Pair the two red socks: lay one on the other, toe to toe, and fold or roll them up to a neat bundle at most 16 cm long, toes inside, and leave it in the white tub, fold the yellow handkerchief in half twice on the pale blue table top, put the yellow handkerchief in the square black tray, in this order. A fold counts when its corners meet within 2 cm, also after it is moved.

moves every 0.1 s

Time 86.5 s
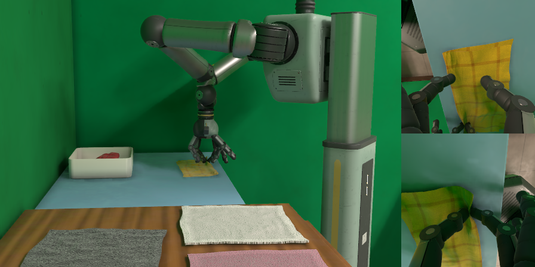C509 R505600747500600500599500510000t500493646i523577645m500510647r477577645e552490789 L501590703500600500401500510037t500528645i523397629m500473646r477398629e464479653

L460485522500532500500
L458487526500537499500
L462490529499539498500
L468495533498542498500
L473498538498544497500e515493536
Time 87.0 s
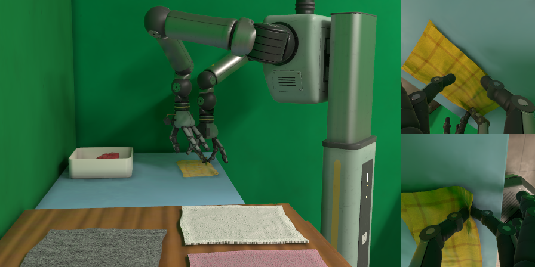C509 R504600747500600500599500510000t500493646i523577645m500510647r477577645e552490789 L481585719503600497433504574037t500528645i523397629m500473646r477398629e467471658

L478501540499545495500e519497542
L483503540499545494500e519509541
L490507539500546494500e519522540
L496511536501545494500e522526540
L502512532501540494500e524525538
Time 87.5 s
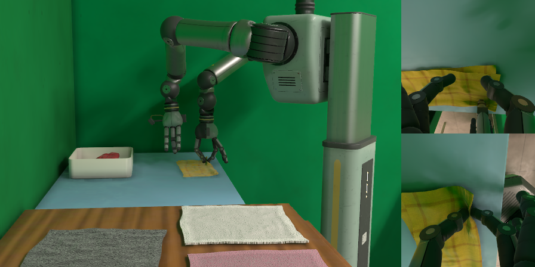C509 R504600747500600500599500510000t500493646i523577645m500510647r477577645e552490789 L474589740510599490512509599037t500528645i523397629m500473646r477398629e478477680

L506512527501534494500e523526534
L506509518501524496500e520523524
L504505511501515498500e514517515
Re499499499 L502502504501507499500e506510508
L501500499501502500500
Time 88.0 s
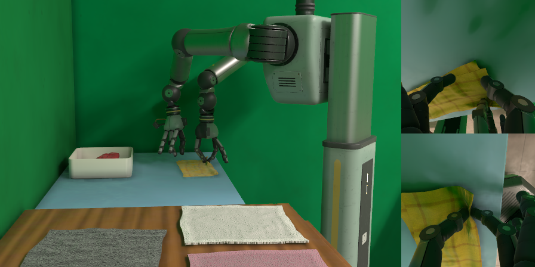C509 R505600747500600500599500510000t500493646i523577645m500510647r477577645e552490789 L477593748513598488544506590037t500528645i523397629m500473646r477398629e486487691

hold
hold
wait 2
L500499498
hold
L500500498
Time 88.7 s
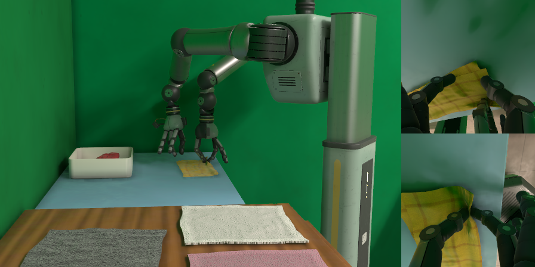C509 R505600747500600500599500510000t500493646i523577645m500510647r477577645e552490789 L476593748512599488544505590037t500528645i523397629m500473646r477398629e486486690

hold
hold
hold
L503504498
L504509498
L504513498
